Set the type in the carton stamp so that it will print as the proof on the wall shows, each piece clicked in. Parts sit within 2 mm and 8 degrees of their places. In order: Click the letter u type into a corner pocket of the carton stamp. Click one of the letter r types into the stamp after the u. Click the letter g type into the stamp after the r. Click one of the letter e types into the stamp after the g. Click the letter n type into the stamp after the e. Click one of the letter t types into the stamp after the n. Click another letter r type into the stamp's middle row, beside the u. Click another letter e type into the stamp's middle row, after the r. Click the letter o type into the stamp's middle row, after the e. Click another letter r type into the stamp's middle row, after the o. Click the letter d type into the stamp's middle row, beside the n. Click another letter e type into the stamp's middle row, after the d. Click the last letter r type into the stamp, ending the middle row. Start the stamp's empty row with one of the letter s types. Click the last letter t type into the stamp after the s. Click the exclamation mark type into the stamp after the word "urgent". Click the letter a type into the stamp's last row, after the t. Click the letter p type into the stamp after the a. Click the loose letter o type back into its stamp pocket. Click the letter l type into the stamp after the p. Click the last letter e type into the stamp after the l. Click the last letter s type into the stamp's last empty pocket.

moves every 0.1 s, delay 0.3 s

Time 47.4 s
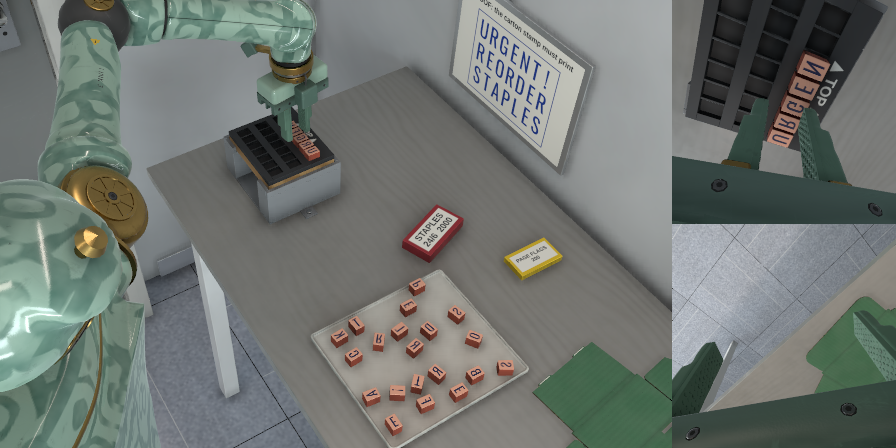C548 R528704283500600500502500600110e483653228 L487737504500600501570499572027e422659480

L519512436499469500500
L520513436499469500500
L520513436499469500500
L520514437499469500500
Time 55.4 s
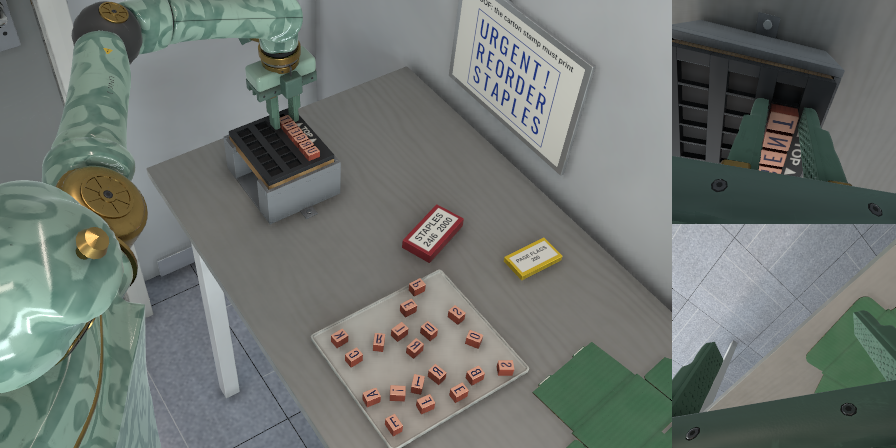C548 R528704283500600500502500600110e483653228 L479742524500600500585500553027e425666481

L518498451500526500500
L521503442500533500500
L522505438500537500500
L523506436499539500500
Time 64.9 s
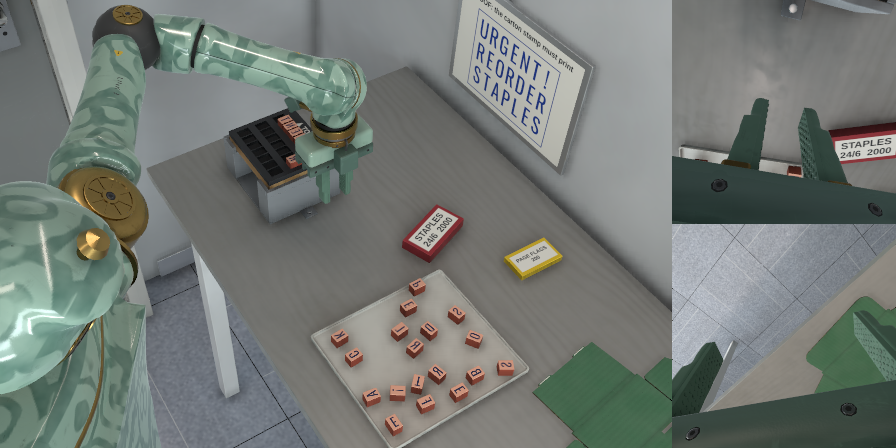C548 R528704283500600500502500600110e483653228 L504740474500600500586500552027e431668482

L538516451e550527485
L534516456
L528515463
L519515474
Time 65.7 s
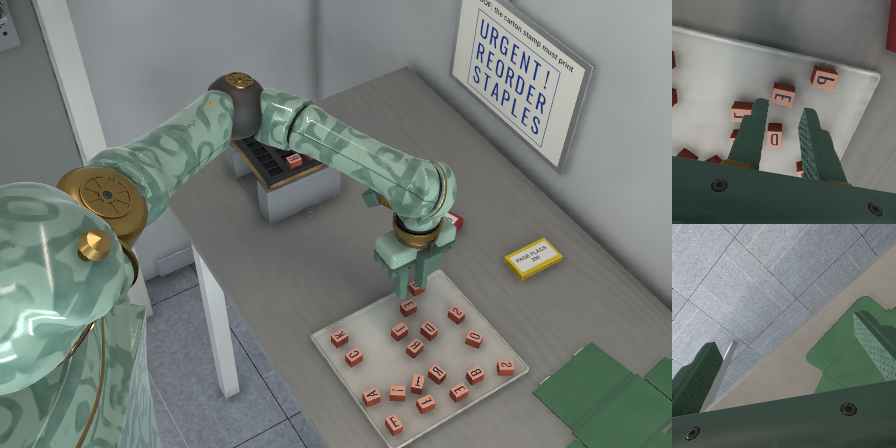C548 R528704283500600500502500600110e483653228 L532754439500600501585500552027e468690472

hold
hold
L499501501
L498510502
L497518503
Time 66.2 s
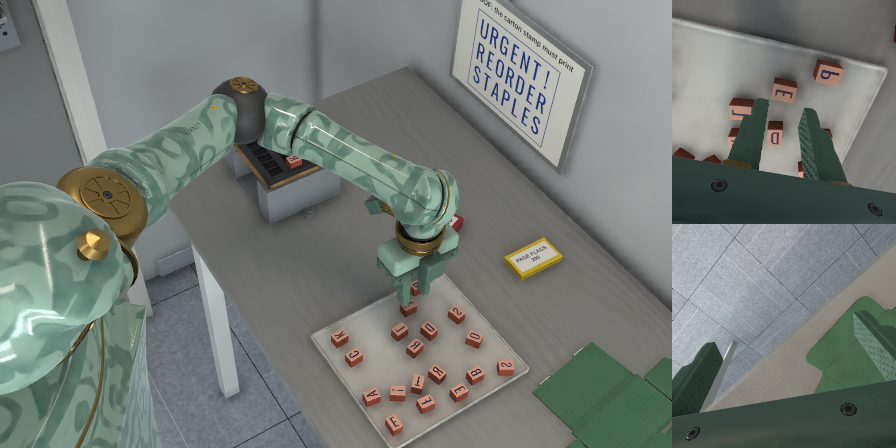C548 R528704283500600500502500600110e483653228 L532754438500600500585500552027e468691471

L498519502
L499514501
L499509500
L499506500
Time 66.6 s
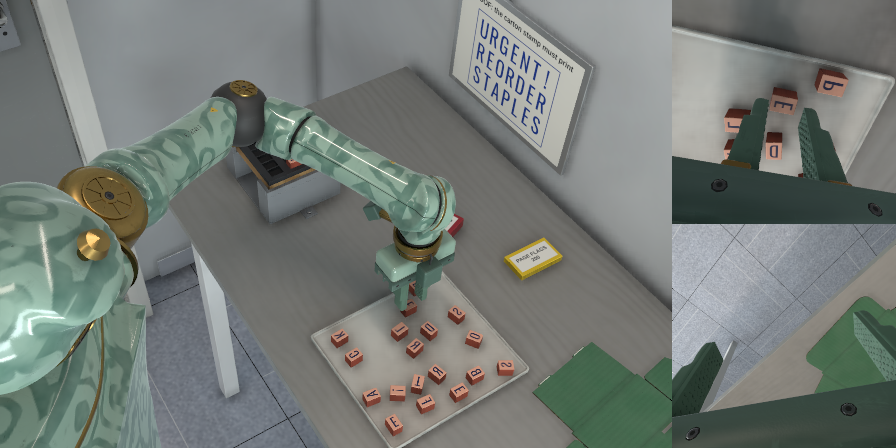C548 R528704283500600500502500600110e483653228 L531760439500600500585500552027e468692471

hold
L500500500
L500499500500500500473
hold
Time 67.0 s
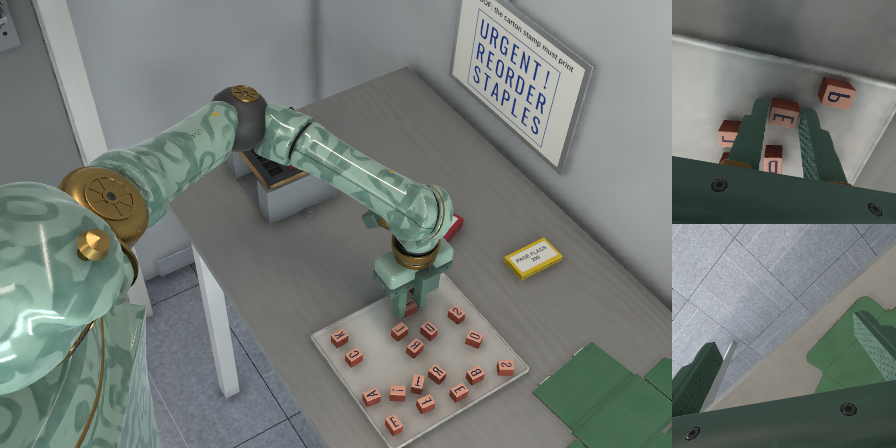C548 R528704283500600500502500600110e483653228 L531764439500600500585500552027e468694471

hold
hold
hold
hold
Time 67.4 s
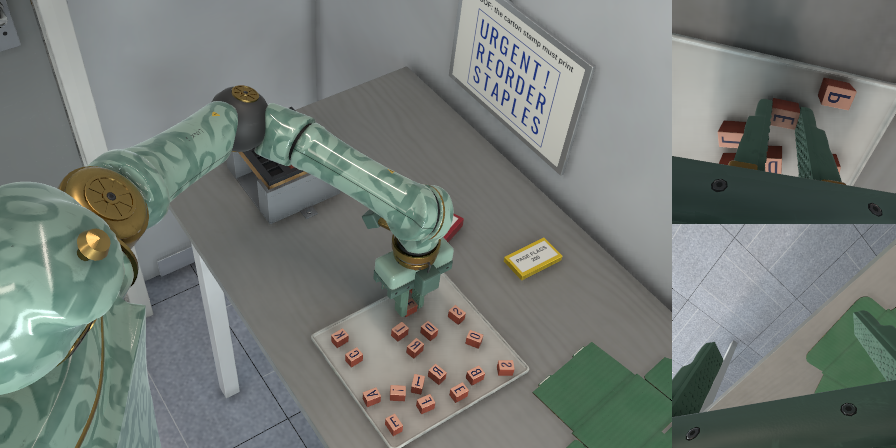C548 R528704283500600500502500600110e483653228 L531763439500600500585500552021e468694471

L499486499
L499473500500498500500
L496466505500488500500
L491466511499475500500
L483467521499462501500
L476470531499452501500
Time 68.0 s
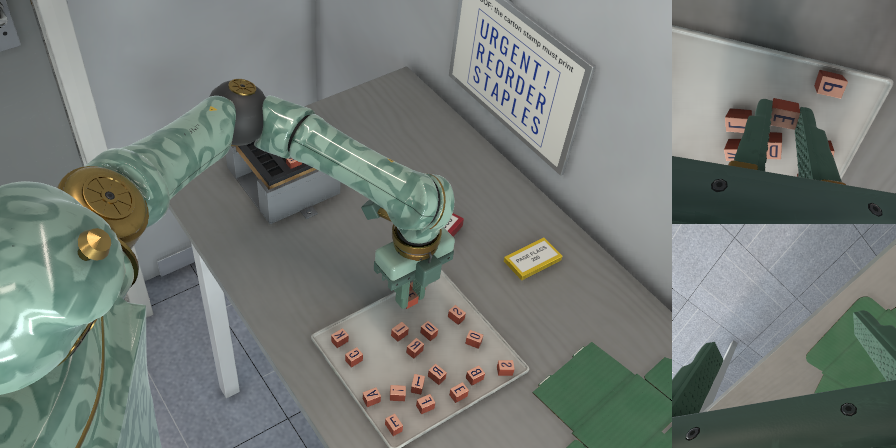C548 R528704283500600500502500600110e483653228 L531756439500600500584500555021e467692472

L471476537500447501500
L468481540500447501500
L467485542499447501500
L467488543499447501500
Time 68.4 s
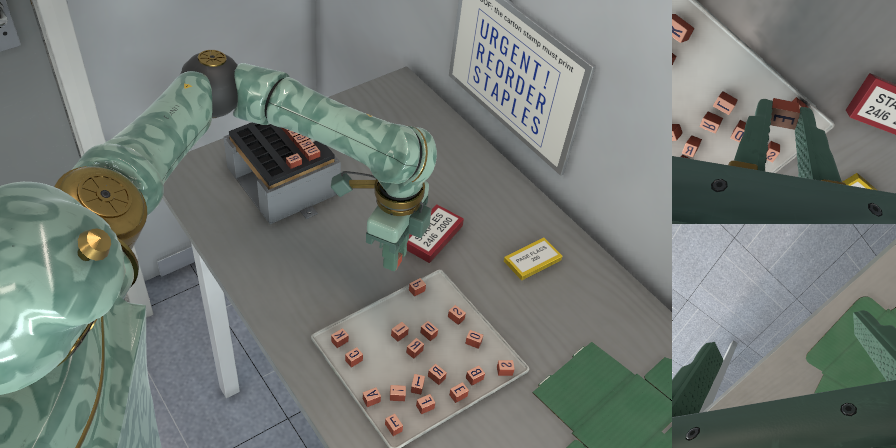C548 R528704283500600500502500600110e483653228 L523743449501600500539500592021e459683477

L467491543499447501500
L468493542500447501500
L468495542500447501500
L467496543500447501500e467484497
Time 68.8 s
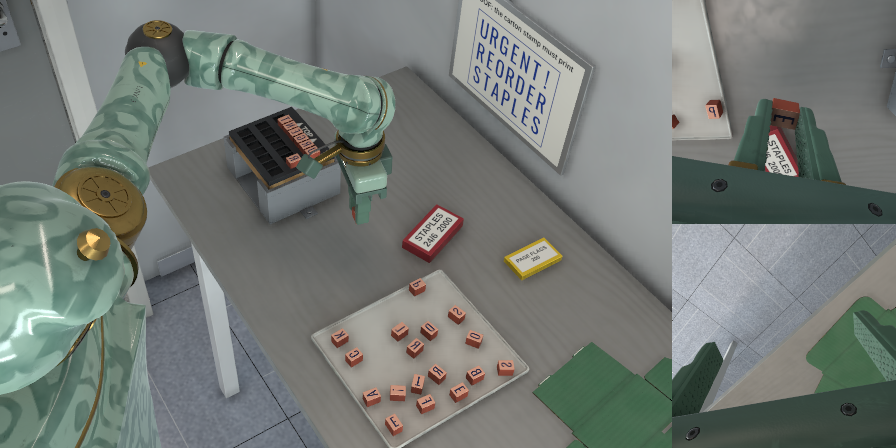C548 R528704283500600500502500600110e483653228 L509737467500600500463500593021e441674481

L467498544500447500500e470487496
L468499542500447500500e474487495
L471500538500447500500e480486495
L475502534500450500500e487489496
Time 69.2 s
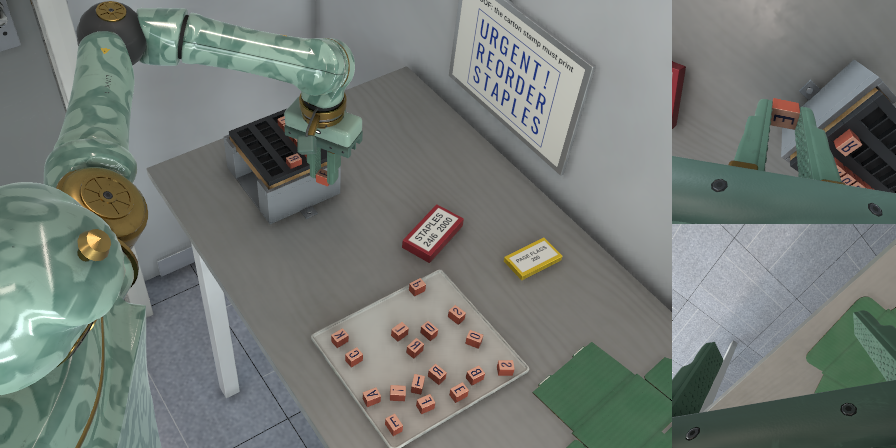C548 R528704283500600500502500600110e483653228 L495735485500600500408500539021e426666481

L481503525500459500500e491492497
L487504516500471501500e495495498
L494502508500485501500
L498501503500495500500
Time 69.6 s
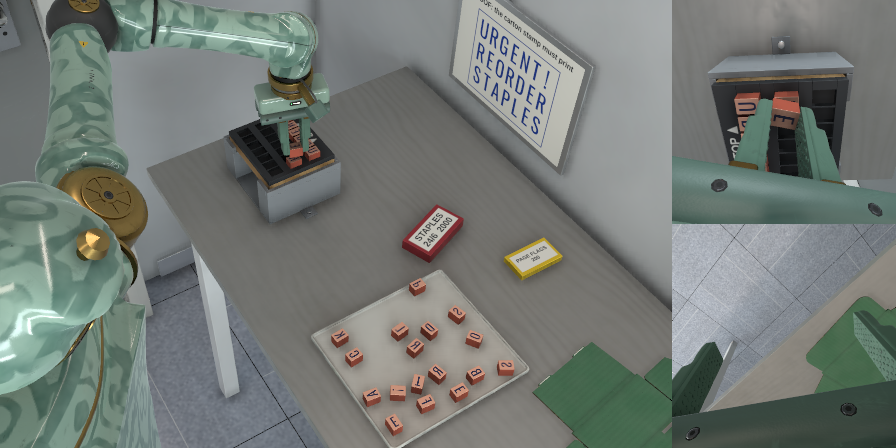C548 R528704283500600500502500600110e483653228 L484736501500600500406500465021e418661479

hold
hold
L500505498
L500511498500501500500
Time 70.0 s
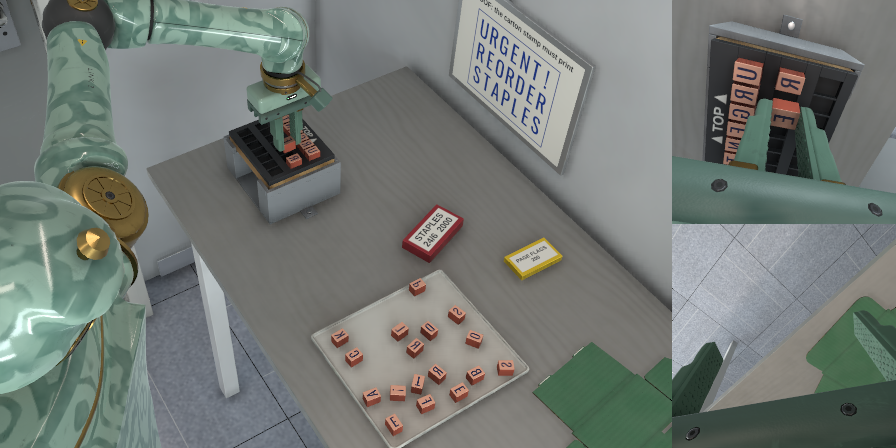C548 R528704283500600500502500600110e483653228 L481736504500600500415500447021e417660479

L500513499
L500511500
L499512500
L500512500
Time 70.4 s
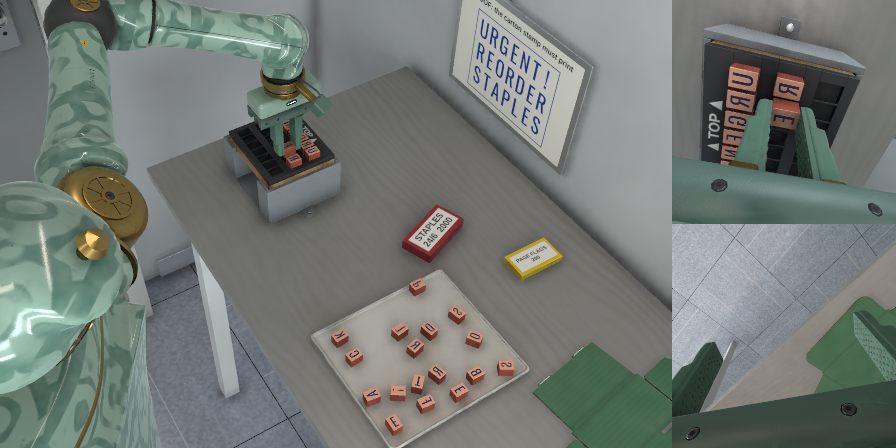C548 R528704283500600500502500600110e483653228 L481740503500600500415500448021e417661479

L499510499
L499509499
L499505499
L499501499
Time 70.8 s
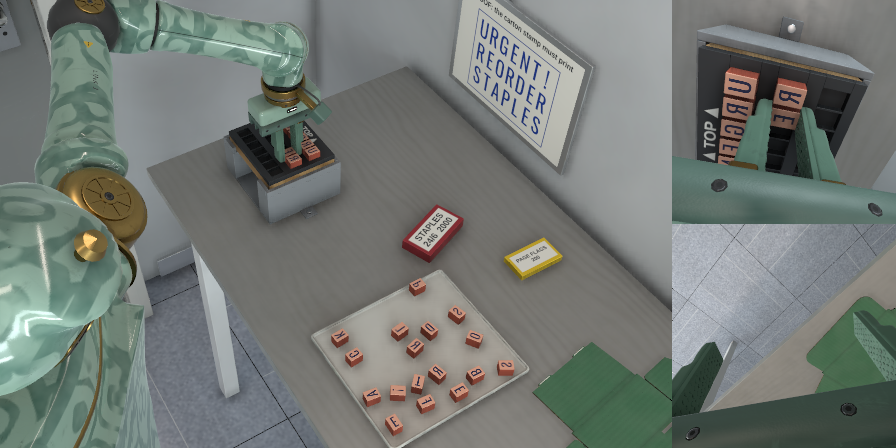C548 R528704283500600501502499600110e483653228 L481742503500600501415501448021e418661479

hold
hold
hold
hold
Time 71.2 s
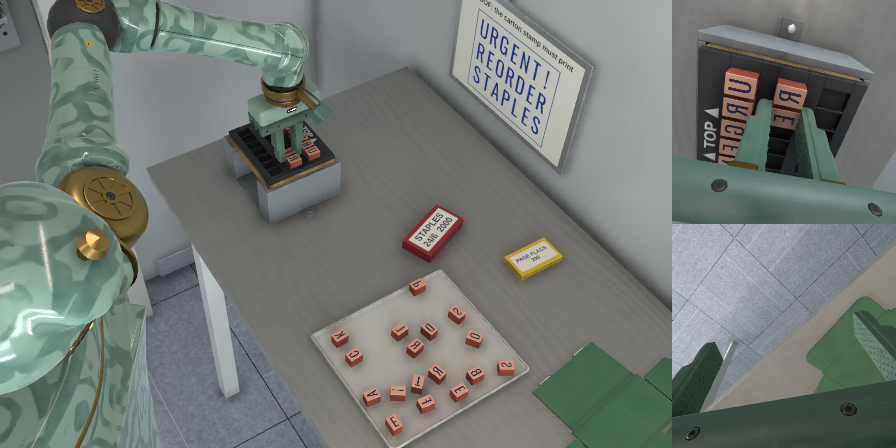C548 R528704283500600500502500600110e483653228 L481742503500600501415501448021e418661479

L500500500500500500500
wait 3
L500500500500500500510
L500500500500500500506
hold
hold
L499495500
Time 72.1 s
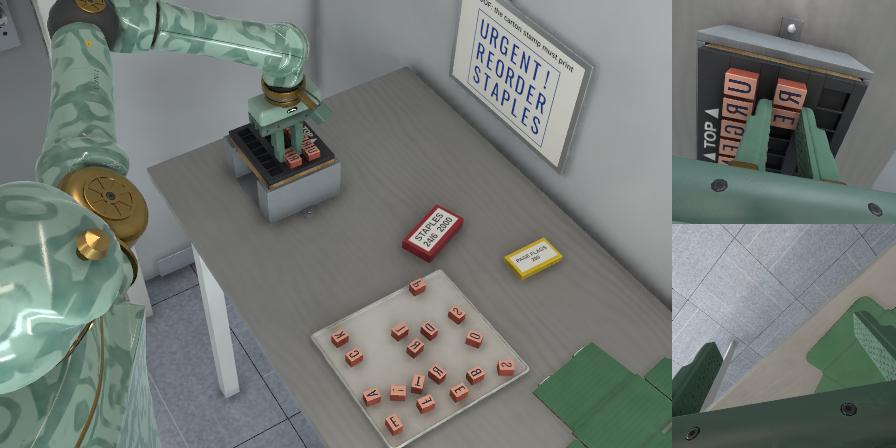C548 R528704283500600500502500600110e483653228 L481742503500600501414500448026e418661479

L499485499499500500500
L504479494499501500500
L516485482500505500500
L529494469500509500500
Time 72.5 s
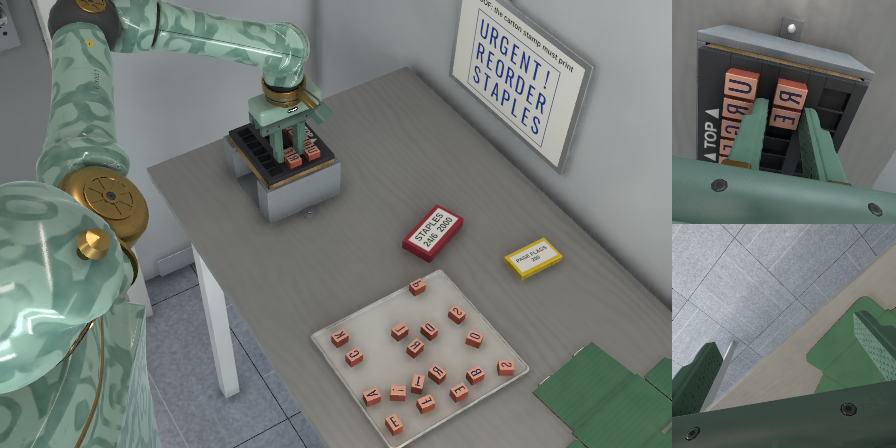C548 R528704283500600500502500600110e483653228 L481741503500600501414500448027e418660479

L538501459500513500500
L543505453500516500500
L544506452500517500500
L544507452500517500500
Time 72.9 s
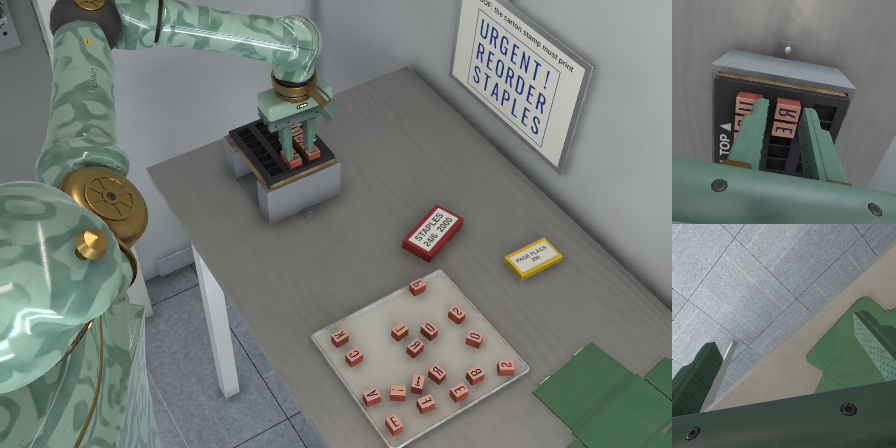C548 R528704283500600500502500600110e483653228 L488736496500600500411500454027e421661480

L544508453500517500500
L544509453500517500500
L544510453500517499500
L544510452500517499500e551527484
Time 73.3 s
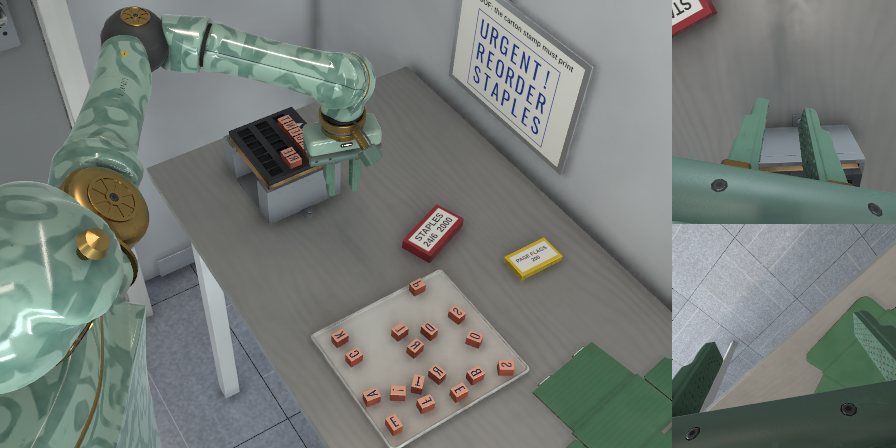C548 R528704283500600500502500600110e483653228 L509739474500600500402500480027e441674481

L544511453500517499500
L544511453500517499500
L543513453500516499500
L542513455500516499500
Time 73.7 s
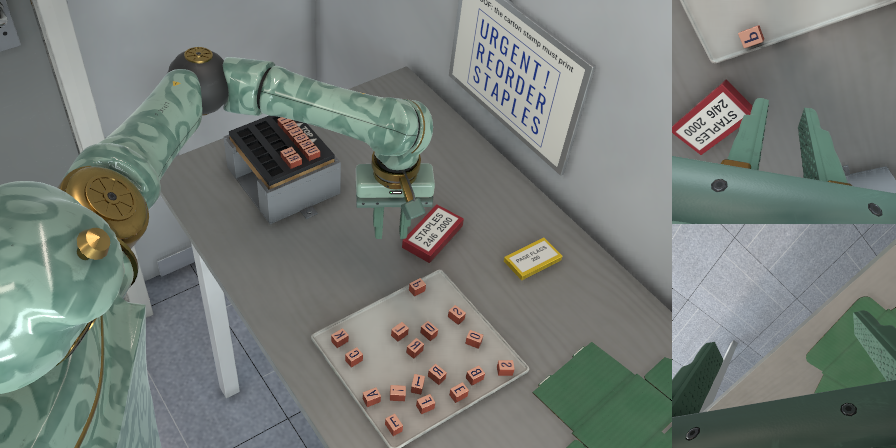C548 R528704283500600500502500600110e483653228 L526743456499600500400499502027e457684477

L538514460500517500500
L531514467500516499500
L520513478500512499500
L511510488500508499500
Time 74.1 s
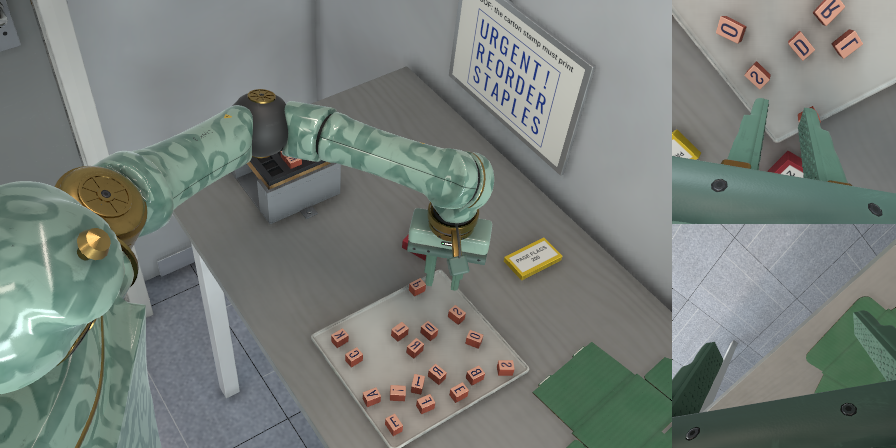C548 R528704283500600500502500600110e483653228 L545748437500600500403500526027e478693465

L504506496
hold
hold
hold
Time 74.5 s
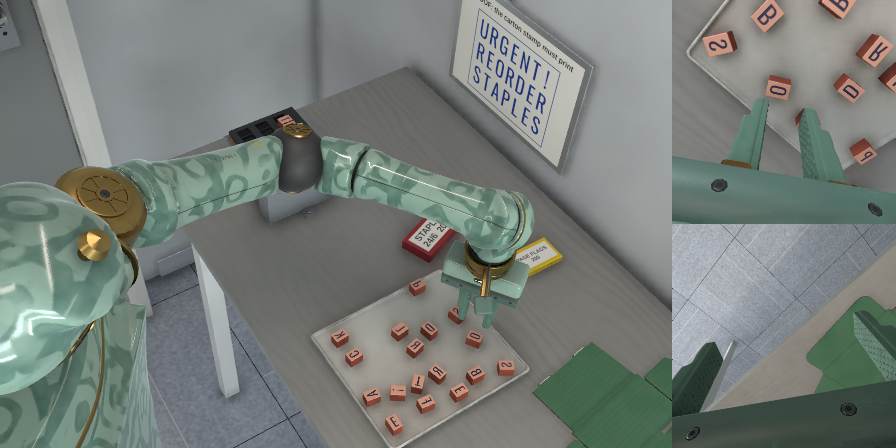C548 R528704283500600500502500600110e483653228 L555754426499600500410499544027e488698454

hold
L500510497
L500519494
L500520494
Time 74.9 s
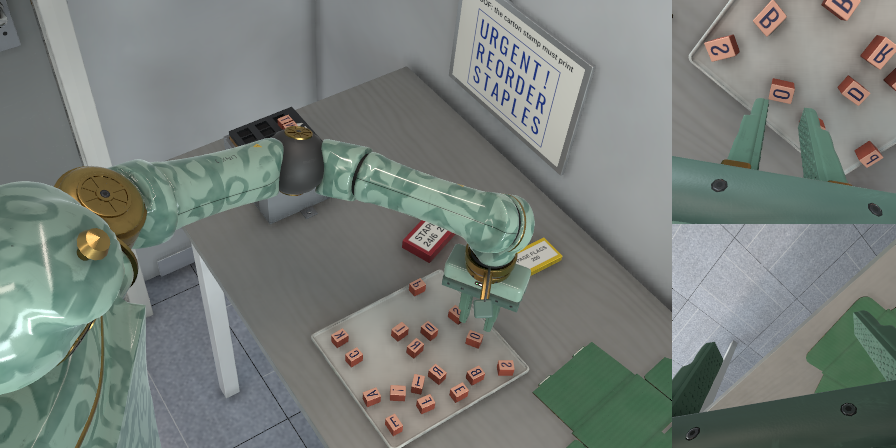C548 R528704283500600500502500600110e483653228 L555754426500600500410500544027e488698454

L500514498
L499509500
L499505500
hold
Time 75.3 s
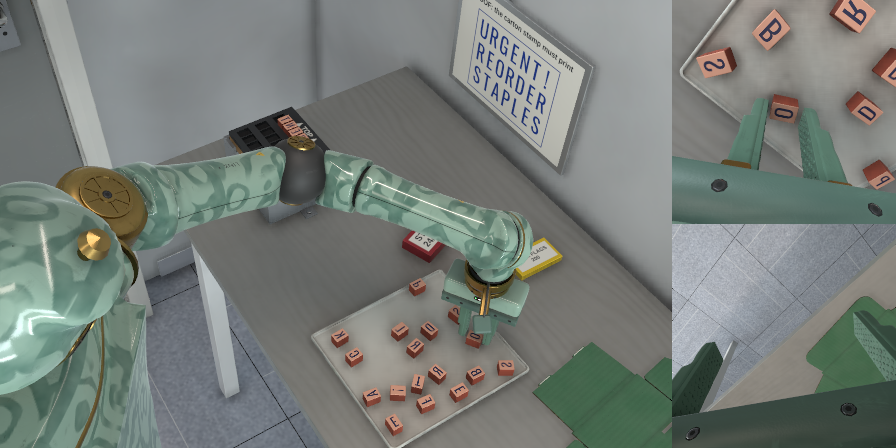C548 R528704283500600500502500600110e483653228 L555761424500600500410500544027e488701452

L500501500
L500500500500500500473
hold
hold
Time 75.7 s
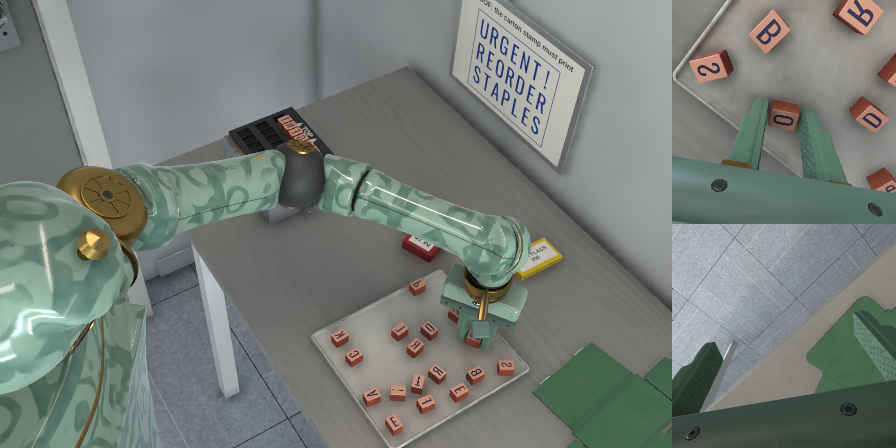C548 R528704283500600500502500600110e483653228 L555763424500600500410500544027e488702451

hold
hold
hold
hold
hold
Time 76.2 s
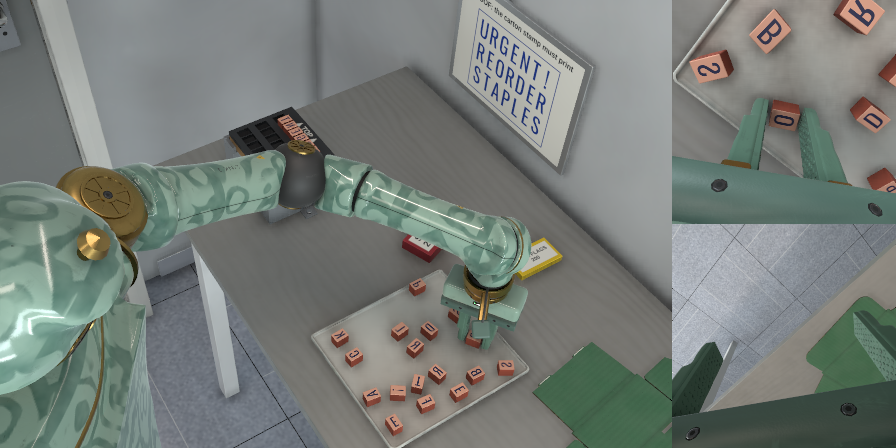C548 R528704283500600500502500600110e483653228 L555764424500600500410500544025e488702451

L499486500
L498473501500501500500
L494464507500505500500
L487461514500509500500
L476462526500514500500
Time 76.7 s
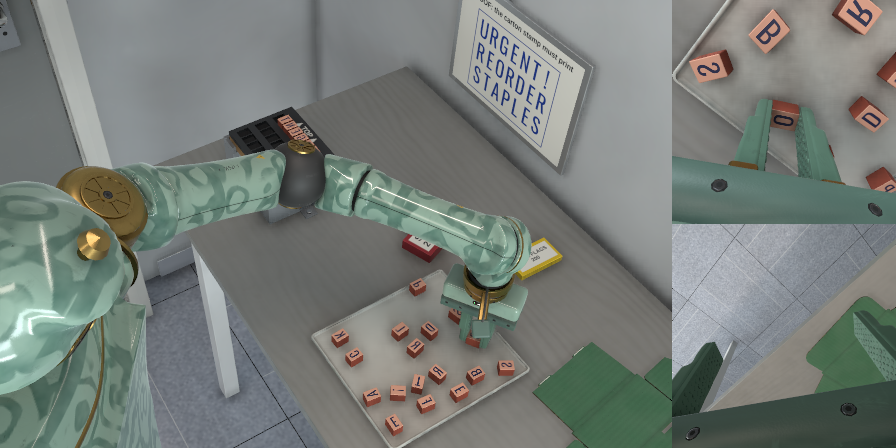C548 R528704283500600500502500600110e483653228 L555762424500600500410500544021e488702452

L466466537500518501500
L460472543500521501500
L458478546500523501500
L456484547500525501500
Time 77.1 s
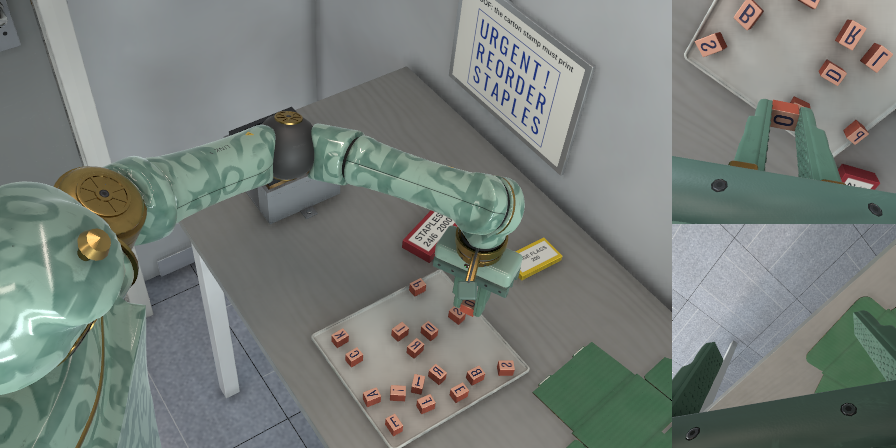C548 R528704283500600500502500600110e483653228 L550746430501600500416501555021e483694460

L456488548501526501500
L456490549501528501500
L455492549500529500500
L455494549500531500500
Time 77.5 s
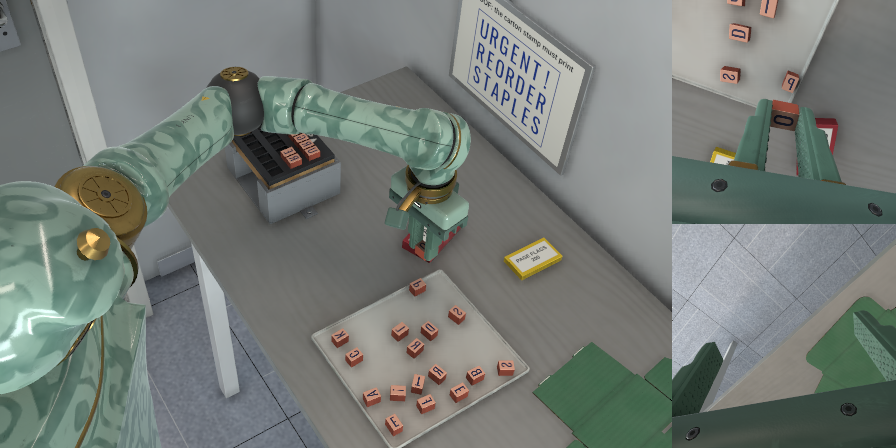C548 R528704283500600500502500600110e483653228 L533736449501600500439501579021e465687474

L456495548500534500500
L456497548501536500500
L456499549501538500500
L456501549501540500500
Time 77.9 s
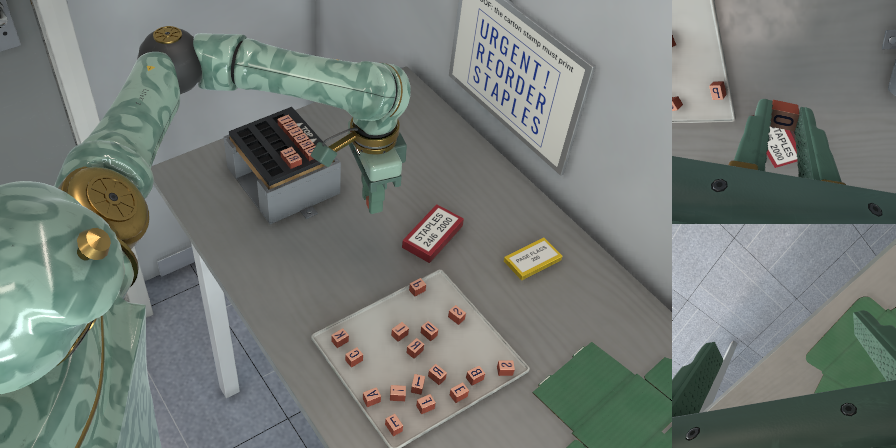C548 R528704283500600500502500600110e483653228 L514733469501600500477500597021e442675481

L457502548501541500500e469488495
L461504543501542500500e475497496
L467506537501542500500
L476508527501535500500
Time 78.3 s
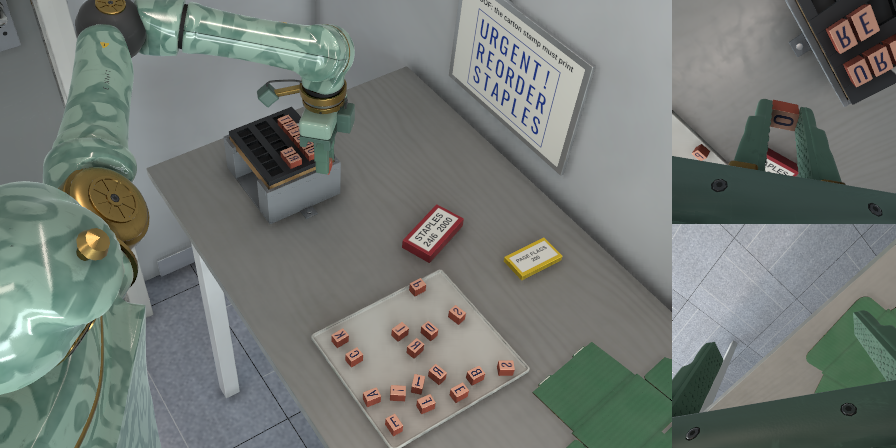C548 R528704283500600500502500600110e483653228 L495732490500600500532500595021e425662480

L484509517501525500500
L492506508501513500500
hold
L500499500500501500500
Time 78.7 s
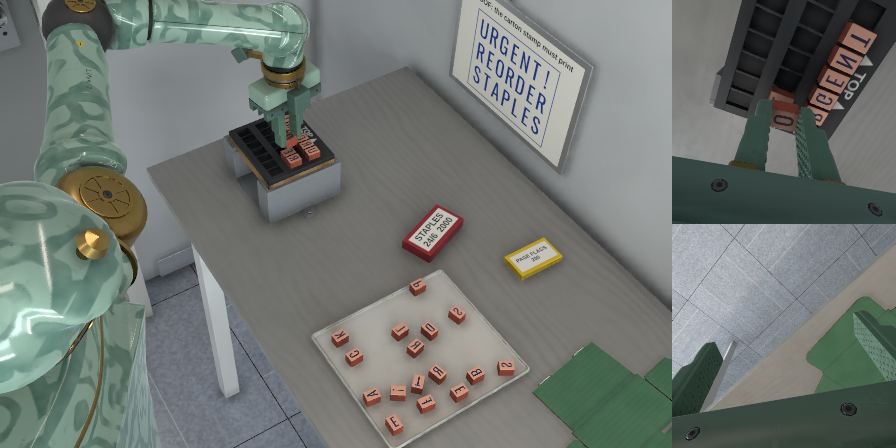C548 R528704283500600500502500600110e483653228 L481735505500600500578500562021e416661479

hold
hold
L500505500
L500511500
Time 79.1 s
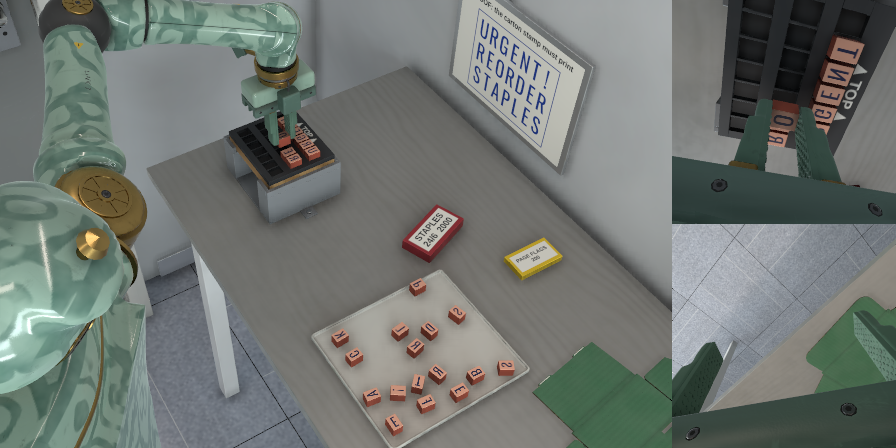C548 R528704283500600500502500600110e483653228 L479736507500600500585500553021e415662479

L499512500
L500511500
L500512500
L500512500
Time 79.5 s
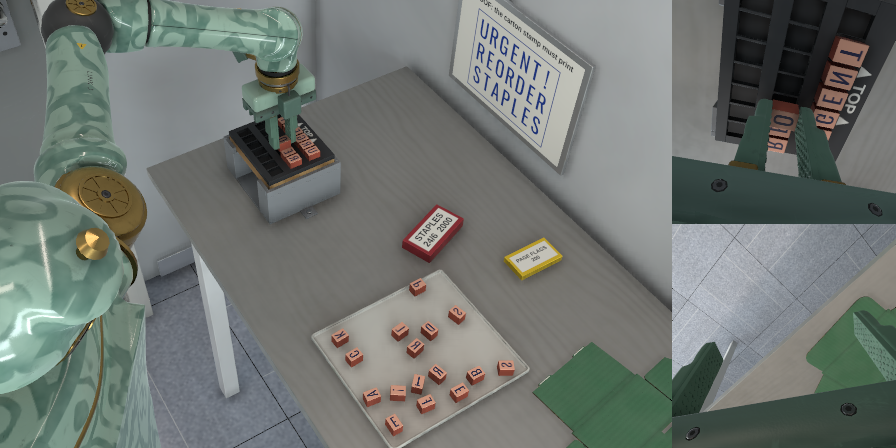C548 R528704283500600500502500600110e483653228 L479740507500600500585500553021e416662479

L500509500
hold
L500505500
L500501500
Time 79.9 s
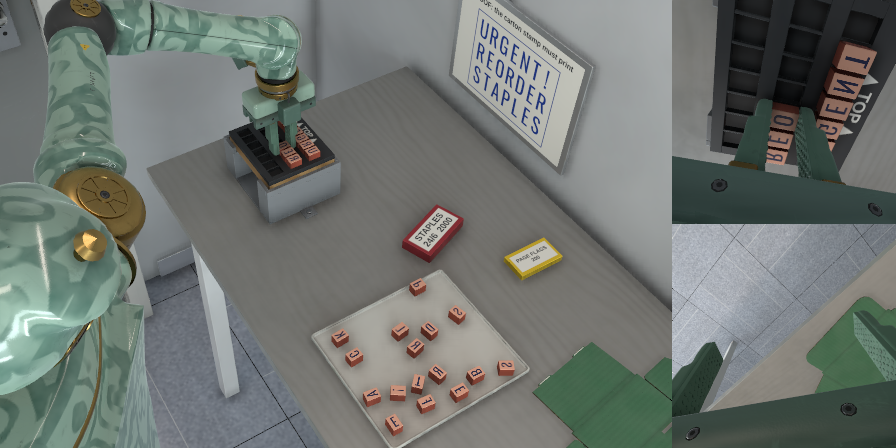C548 R528704283500600501502499600110e483653228 L479742507500600501585499553021e417663479

hold
hold
L500500500
hold
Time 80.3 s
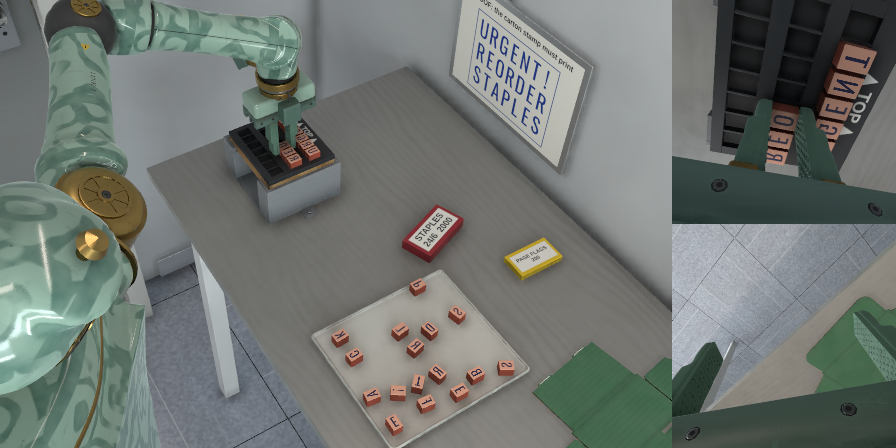C548 R528704283500600500502500600110e483653228 L479742508500600500585500553021e417663479

L500500500500500500510
L500500500500500500506
hold
L500500500
L500498499
L500488499
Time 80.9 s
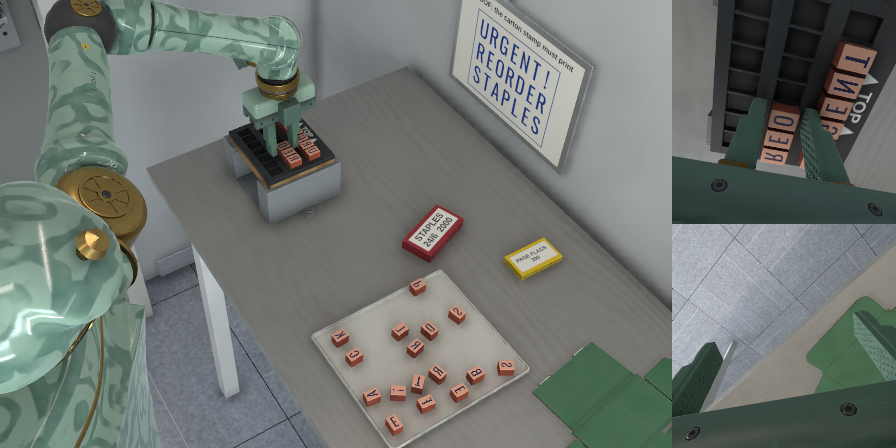C548 R528704283500600500502500600110e483653228 L479742507500600500585500552027e417663479

L501479498
L508482485e497499499
L518492468500499500500
L527499456500497500500
